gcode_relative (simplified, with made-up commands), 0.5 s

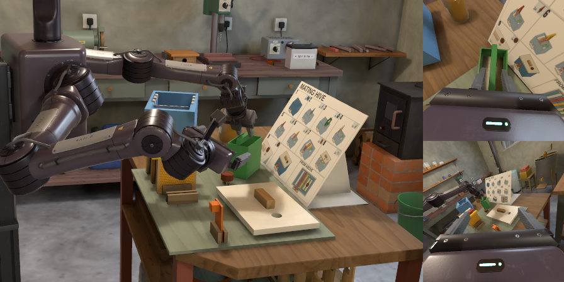R 323 -507 371, 77 63 -15, 55 -76 -34, 110. L 763 118 166, 53 41 -75, 61 -79 0, 35. Base. Camera -299 -1601 792, 45 84 -31, 89 -46 5

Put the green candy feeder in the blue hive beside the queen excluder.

T1 G91 G1 X0.1 Y0.5 Z0.2
T2 G91 G1 X9.2 Y8.8 Z-15.2 A0.0 B0.2 C0.0 S25.8
